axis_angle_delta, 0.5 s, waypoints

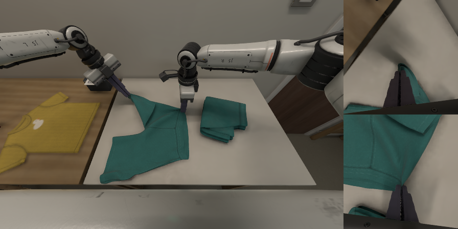R 499 -54 838, 0 0 -100, 100 1 0, 3. L 559 219 880, 2 -35 -94, 74 -62 25, 2. Base. Head 0 54. Camera 143 0 1290, 58 0 -81, 0 -100 0

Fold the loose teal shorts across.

right position: 1.1 0.1 0.6; rotation: -0.54 -0.66 0.52 0.1; gripper: 0.0
left position: 1.6 0.7 0.8; rotation: 0.30 0.27 0.91 15.1; gripper: 0.0
head: 0.1 0.0
